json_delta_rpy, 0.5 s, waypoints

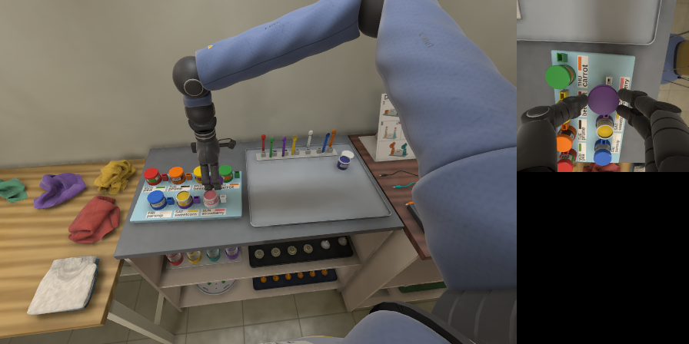R 687 -15 138, -1 0 -100, -98 20 1, 48, tips 0 -36 176, 15 34 178, -15 35 178. Base. Head -15 46. Camera 136 -25 720, 67 -18 -72, -26 -97 0

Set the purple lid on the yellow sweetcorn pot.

{"arm": {"position": {"x": 11.5, "y": 106.4, "z": -14.3}, "rotation": {"roll": 0.4, "pitch": -0.1, "yaw": 0.0}, "grip": 0.22, "thumb": {"thumb_x": 0.0, "thumb_y": 4.4, "thumb_z": -1.0}, "index": {"index_x": 0.0, "index_y": -3.8, "index_z": -0.9}, "middle": {"middle_x": 0.0, "middle_y": -3.0, "middle_z": -0.5}}}
